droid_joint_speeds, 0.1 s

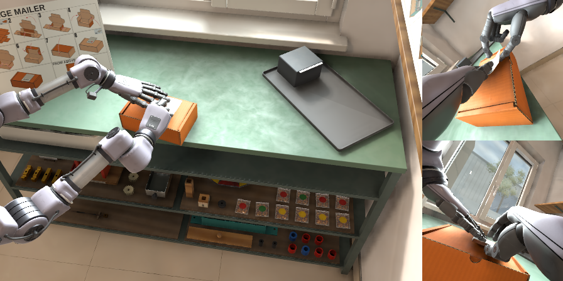R joints 39 -7 66 53 -35 -44, 771 -55 895, 57 52 -63, 64 21 74, 16, tips 15 31 124, 22 63 125, 5 62 126, -11 40 66, -27 37 59. L joints 58 -13 40 19 -58 -36, 753 45 841, 13 -12 -98, -75 63 -17, 29, tips 56 -104 74, 30 -141 100, 5 -154 102, -20 -144 98, -44 -122 85. Torso joints 357. Base. Camera 302 -908 1866, 41 51 -76, 77 -64 -2

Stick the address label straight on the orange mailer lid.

[0.00, 0.00, 0.00, 0.00, 0.00, 0.00, 0.83, 0.000, 0.000, 0.000, 0.000, 0.000, 0.000, 0.000, 0.000, 0.000, 0.000, 0.000, 0.000, 0.000, 0.000, 0.000, 0.02, 0.00, -0.15, 0.03, 0.12, -0.05, 0.71, 0.000, 0.000, 0.000, 0.002, 0.001, -0.011, 0.000, 0.000, 0.000, 0.000, 0.000, 0.000, 0.000, 0.000, 0.000, 0.000, 0.000, 0.000, 0.00]
